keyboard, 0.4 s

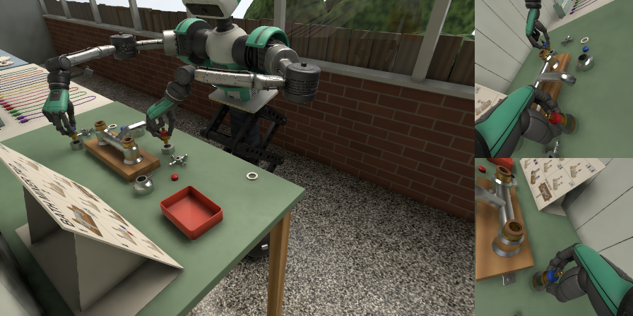R -600 455 876, 0 100 1, 6 1 -100, 15, tips 15 31 124, 24 61 125, 6 62 125, -10 43 56, -22 42 51. L -262 456 828, 0 100 0, 100 0 7, 15, tips 15 -31 124, 24 -61 125, 6 -61 125, -10 -43 56, -22 -41 51. Base. Camera 1380, -2 56 83, 100 4 0

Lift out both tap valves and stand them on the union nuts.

R> d2 f19 x15 L> d1 f19 w1 x15
